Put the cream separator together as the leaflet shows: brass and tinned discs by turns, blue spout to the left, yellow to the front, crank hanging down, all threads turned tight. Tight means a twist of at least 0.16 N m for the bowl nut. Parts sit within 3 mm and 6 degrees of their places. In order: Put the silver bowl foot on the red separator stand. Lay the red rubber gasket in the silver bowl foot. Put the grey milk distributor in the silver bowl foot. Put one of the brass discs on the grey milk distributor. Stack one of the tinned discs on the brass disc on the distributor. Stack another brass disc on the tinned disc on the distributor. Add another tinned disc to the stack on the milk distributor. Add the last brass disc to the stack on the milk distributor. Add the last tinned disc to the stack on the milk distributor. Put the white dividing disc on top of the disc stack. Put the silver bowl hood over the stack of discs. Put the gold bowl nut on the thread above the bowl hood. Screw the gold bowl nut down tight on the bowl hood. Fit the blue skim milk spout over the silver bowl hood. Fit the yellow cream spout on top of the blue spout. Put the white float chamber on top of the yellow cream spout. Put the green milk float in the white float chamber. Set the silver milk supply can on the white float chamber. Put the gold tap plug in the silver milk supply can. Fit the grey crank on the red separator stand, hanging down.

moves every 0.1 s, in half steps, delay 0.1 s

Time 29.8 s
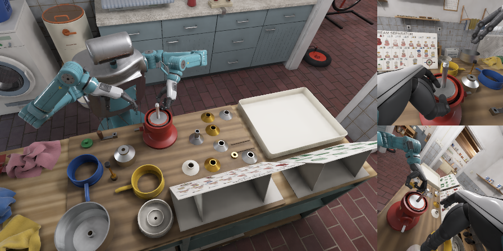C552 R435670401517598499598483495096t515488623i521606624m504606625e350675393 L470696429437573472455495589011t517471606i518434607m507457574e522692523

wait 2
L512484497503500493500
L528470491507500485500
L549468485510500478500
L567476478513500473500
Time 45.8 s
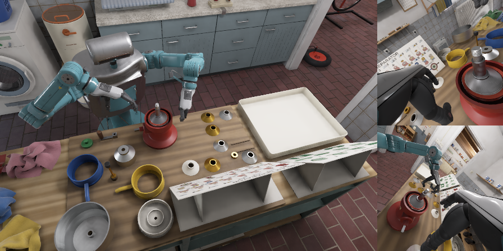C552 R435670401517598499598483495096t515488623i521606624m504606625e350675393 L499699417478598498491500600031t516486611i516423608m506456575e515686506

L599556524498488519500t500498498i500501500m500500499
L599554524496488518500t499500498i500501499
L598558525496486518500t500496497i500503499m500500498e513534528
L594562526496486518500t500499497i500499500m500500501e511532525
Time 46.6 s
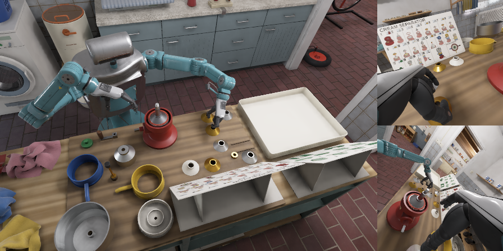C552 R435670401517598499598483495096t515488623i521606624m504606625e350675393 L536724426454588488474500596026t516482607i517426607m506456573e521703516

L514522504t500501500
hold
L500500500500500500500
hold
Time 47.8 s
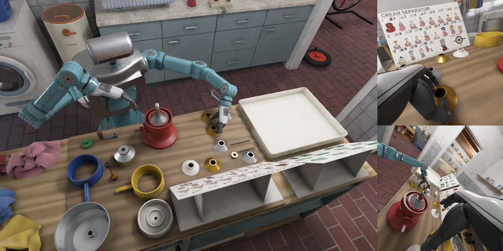C552 R435670401517598499598483495096t515488623i521606624m504606625e350675393 L540736426452587485471500596026t516482606i516424607m506456575e522709517

Lt501497500i500502501
Lt501495500i500504501
Li501505500
Li501505500
Li500505500
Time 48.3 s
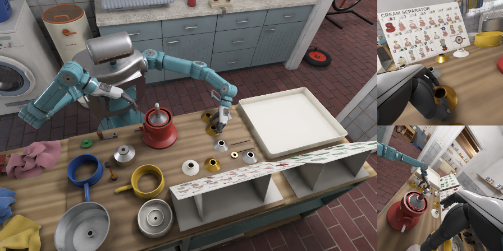C552 R435670401517598499598483495096t515488623i521606624m504606625e350675393 L540736426452587486471500596021t517478606i517428608m506456575e522709517

Li500505500
Lt500501499i500501499
Lt500498499i501502498m500500498
Lt500495499i501504498m500500497
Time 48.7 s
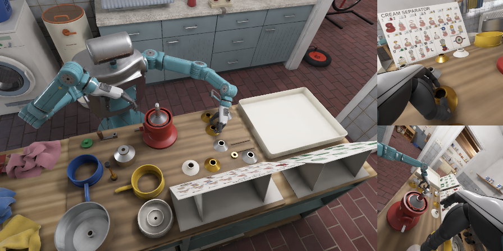C552 R435670401517598499598483495096t515488623i521606624m504606625e350675393 L540736426452587486471500596019t517478607i517432608m506456575e522709517

Lt500495499m500500497
Lt500494498i501507498m500500497
Lm500500497
Lm500500497
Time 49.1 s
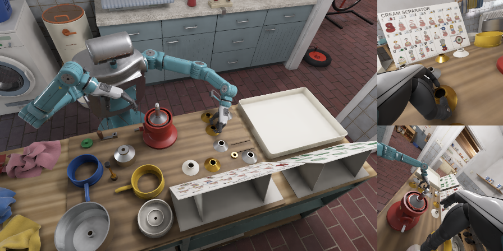C552 R435670401517598499598483495096t515488623i521606624m504606625e350675393 L540736426452587486471500596018t517477607i517431608m506456571e522709517

Lm500500497
hold
Lm500500497
L497488501
L494468499m500500497
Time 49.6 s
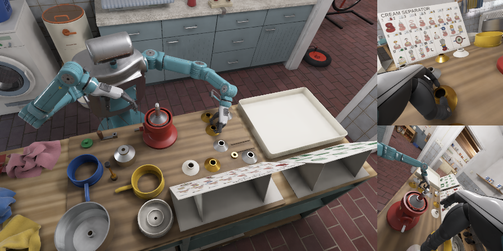C552 R435670401517598499598483495096t515488623i521606624m504606625e350675393 L540736426452587486471500596018t517477607i517431608m506456566e522709517

L482442496
L465424490m500499498e500462500
L450414488
L441410488
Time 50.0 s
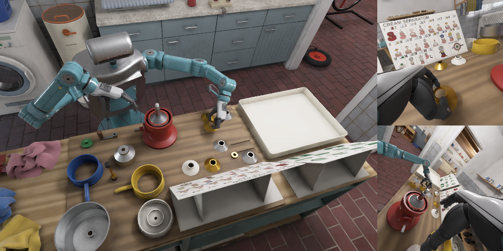C552 R435670401517598499598483495096t515488623i521606624m504606625e350675393 L535723425453587485471500596018t517477607i517431608m506455563e522704517

L436410486
L433410487
L432410486
L429412487e487450481
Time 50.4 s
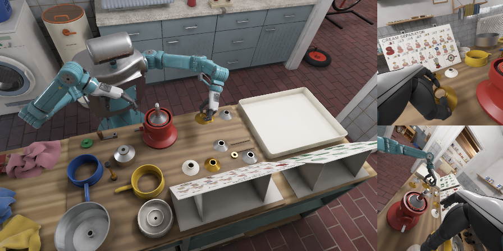C552 R435670401517598499598483495096t515488623i521606624m504606625e350675393 L523707423453587486471500596019t517477607i517431608m506455563e521696515

L426414488e484448482
L424416489
L422422488499500502500
L417426488
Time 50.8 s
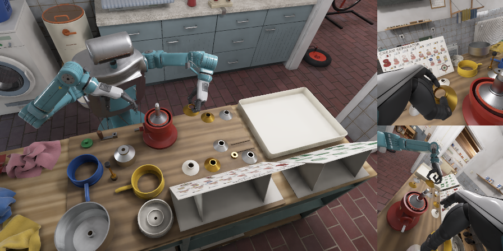C552 R435670401517598499598483495096t515488623i521606624m504606625e350675393 L508688420453587486471500596019t517477607i517431608m506455563e517686511

L413430489
L408436490
L403450491e471454478
L398466493
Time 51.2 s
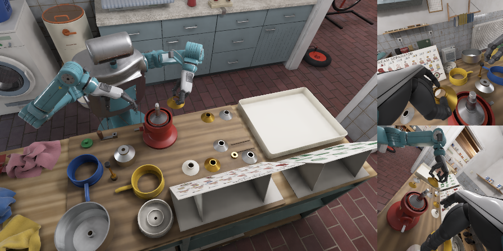C552 R435670401517598499598483495096t515488623i521606624m504606625e350675393 L487672418452587485471500596019t517477607i517431608m506455563e512677506

L408490495
L428516498
L456540500
L480560500
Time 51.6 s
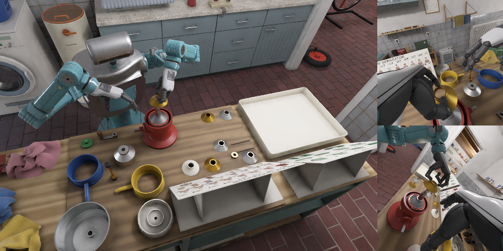C552 R435670401517598499598483495096t515488623i521606624m504606625e350675393 L470672417452587485471500596019t517477607i517431608m506455563e508672503

L496566500
L502558501
L502538501
L500516500
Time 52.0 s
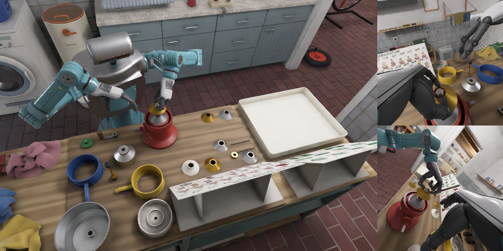C552 R435670401517598499598483495096t515488623i521606624m504606625e350675393 L468684417452586485471500596019t517477607i517431608m506455563e512679504

hold
hold
L500500500501500498500
L502502501
L502506501501500498500
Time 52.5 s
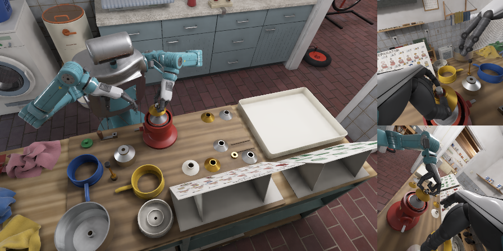C552 R435670401517598499598483495096t515488623i521606624m504606625e350675393 L468686417452587485471500596019t517477607i517431608m506455563e513680505

L502508501
L500510500
L500510500e501498503
hold
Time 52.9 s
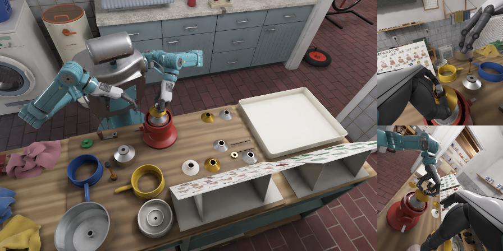C552 R435670401517598499598483495096t515488623i521606624m504606625e350675393 L469687417453587486471500596019t517477607i517431608m506455563e513681505

hold
hold
L500522500
L500544500
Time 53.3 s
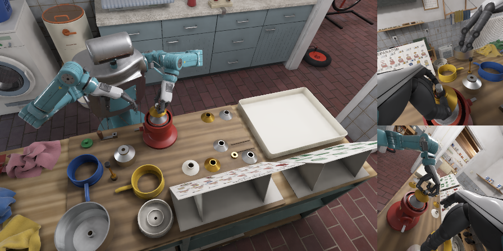C552 R435670401517598499598483495096t515488623i521606624m504606625e350675393 L469688417453587486471500596019t517477607i517431608m506455563e513680506

L500552500
L500544500t500496499i501506498
L500526500t500499500i500502500
Lt500501500i500499500
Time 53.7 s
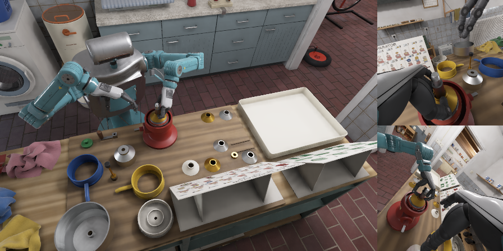C552 R435670401517598499598483495096t515488623i521606624m504606625e350675393 L469698417453587486471500596019t517477607i517431608m506455563e516685507

Lt500502500i500498500
Lt500503500i500497500
Lt499505500i499494500m500501504
Lt499503500m500502507
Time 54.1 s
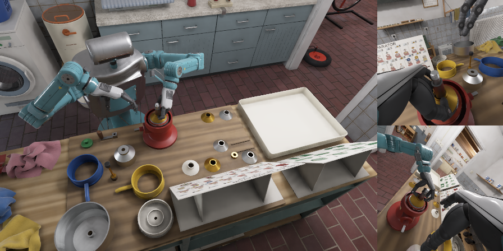C552 R435670401517598499598483495096t515488623i521606624m504606625e350675393 L469698417453587486471500596022t517479607i517428608m506455563e516686507

Li499497499m500502507
Lm500500506
Lm500499504
Lm500500503
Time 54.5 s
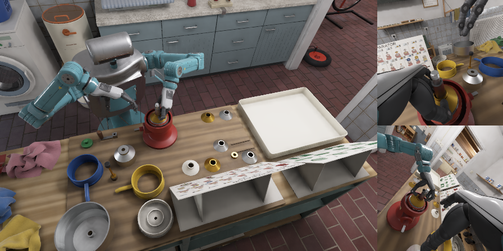C552 R435670401517598499598483495096t515488623i521606624m504606625e350675393 L469698417453587486471500596026t516482607i516424607m506457572e516686507

Lm500500503
hold
Lm500499501
L500488500
L500466500
L498442499
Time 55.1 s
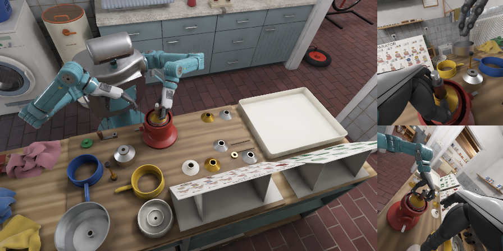C552 R435670401517598499598483495096t515488623i521606624m504606625e350675393 L469697417453587486471500596026t516481607i516424607m506456575e516686507

L498424499e481456493
L507424503
L519438511
L544466520
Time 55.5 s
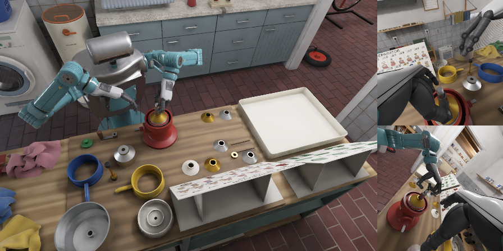C552 R435670401517598499598483495096t515488623i521606624m504606625e350674393 L469683417453587486471500596026t516481607i516424607m506456575e512678505

L571490533
L591508542
L599522543
L602532541
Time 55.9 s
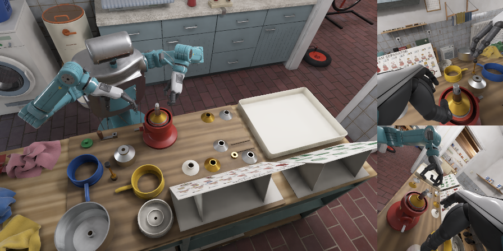C552 R435670401517598499598483495096t515488623i521606624m504606625e350674393 L482680423453587486471500596026t516481607i516424607m506456575e515680511

L602540541e523532555
L599544539500498500500
L597548538500494500500
L597552538502490501500
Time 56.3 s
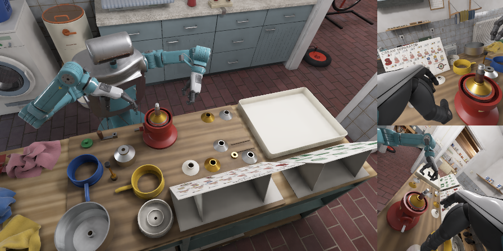C552 R435670401517598499598483495096t515488623i521606624m504606625e350675393 L503687432453587485470500596026t516481607i516424607m506456575e521687522

L595556537502488501500
L593558536500488500500
L592560535500488500500
L592562535500488500500e503524537
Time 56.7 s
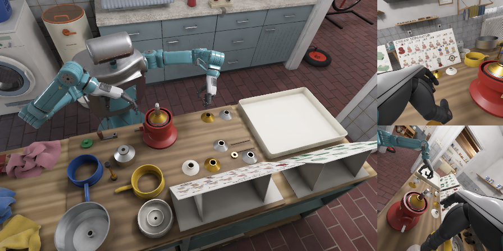C552 R435670401517598499598483495096t515488623i521606624m504606625e350675393 L523699440453587482463500593026t516481607i516424607m506456575e523695532

L590564535500488500500e502518534
L589566536500490500500e503520523
L588568534
L584566532
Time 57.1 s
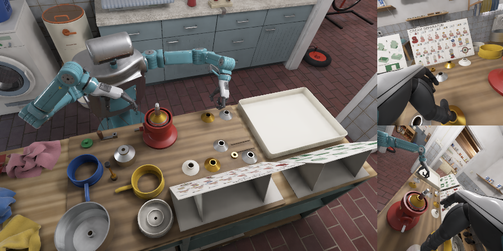C552 R435670401517598499598483495096t515488623i521606624m504606625e350675393 L542712447455586478456500590026t516481607i516424607m506456575e524700538

L576562531
L561556526
L542544519
L524528511
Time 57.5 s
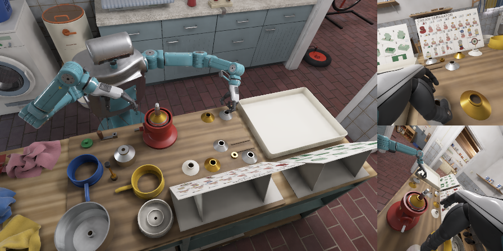C552 R435670401517598499598483495096t515488623i521606624m504606625e350675393 L557724453455586478455500589026t516481607i516424607m506456575e524704537

hold
L502504501
L500500500
hold
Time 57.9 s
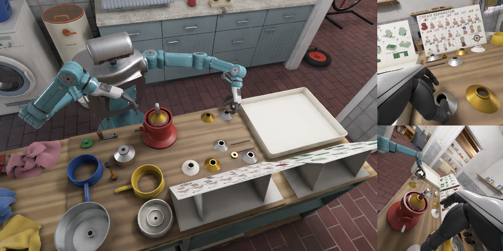C552 R435670401517598499598483495096t515488623i521606624m504606625e350675393 L561729455455586478455500590026t516481607i516424607m506456575e524705536

L500502500
L501516498
L501530498
L500534500
L500528500
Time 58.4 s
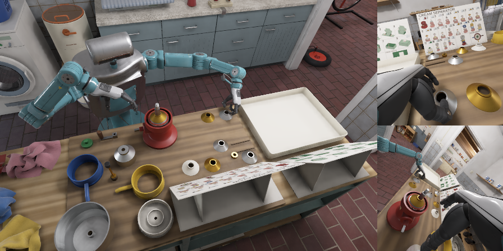C552 R435670401517598499598483495096t515488623i521606624m504606625e350675393 L562732455455586478455500589026t516481607i516424607m506456575e524707536

L500516500
hold
hold
Lt500497499i500503500
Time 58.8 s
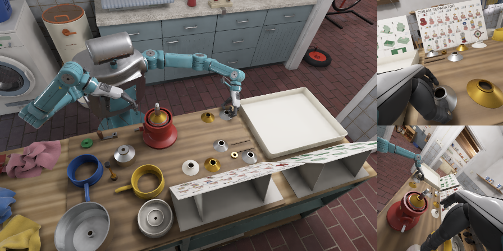C552 R435670401517598499598483495096t515488623i521606624m504606625e350675393 L561736455455586478455500589026t516481607i516424607m506456575e524708537

Lt501495499i501505500
Lt501496500
Li501505500
Li500505500
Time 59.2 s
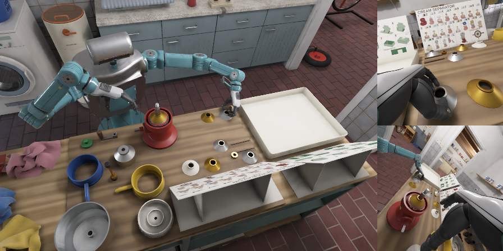C552 R435670401517598499598483495096t515488623i521606624m504606625e350675393 L561736455455586478455500589020t517478606i517429607m506456575e524708537

Lt500499500i500505500
Li499500500
Li500501499m500500499
Lt500496498i501503498m500500497
Lt500495498i501506498
Lm500500497
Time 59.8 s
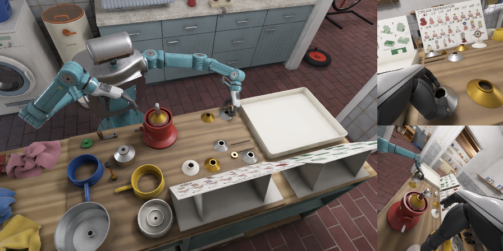C552 R435670401517598499598483495096t515488623i521606624m504606625e350675393 L561736455455586478455500589018t517477607i517431608m506456574e524708537

Li501507498m500500497
Lt500495498m500500497
Lm500500497
hold
Lm500500497
L498488499
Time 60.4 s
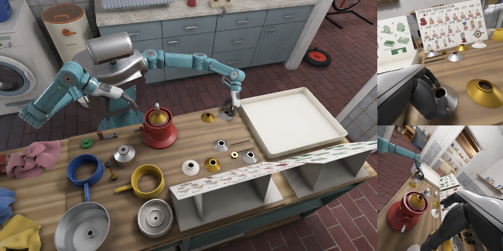C552 R435670401517598499598483495096t515488623i521606624m504606625e350675393 L561736455455586478455500589018t517476607i517431608m506456568e524708537

L494468499m500500497
L478446494
L458432487m500500497e498474514
L440422481e497472516
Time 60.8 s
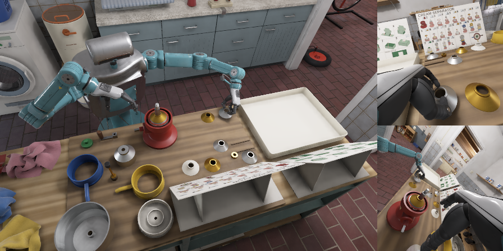C552 R435670401517598499598483495096t515488623i521606624m504606625e350675393 L560730454455586478455500589018t517476607i517431608m506456565e524706537

L431418477e498472510
L426420475e499472502
L425422472e499472493
L425422472e498470486
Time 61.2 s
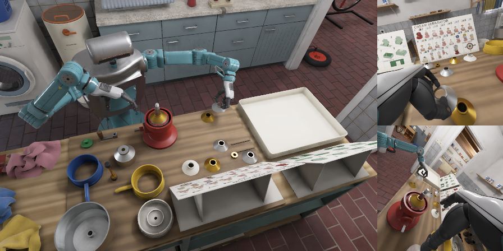C552 R435670401517599499598483495096t515488623i521606624m504606625e350675393 L546714450455587478455500589018t517476607i517431608m506456563e523700539

L423424471e498468481
L422426469
L420430468
L418430467
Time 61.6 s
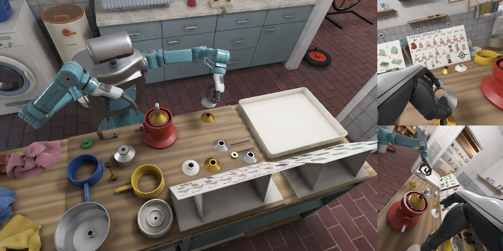C552 R435670401517599499598483495096t515488623i521606624m504606625e350675393 L530698444455587478455500589018t517476607i517431608m506456563e523694535

L417432466
L416436463
L414442463e483454455
L412444462e481454454
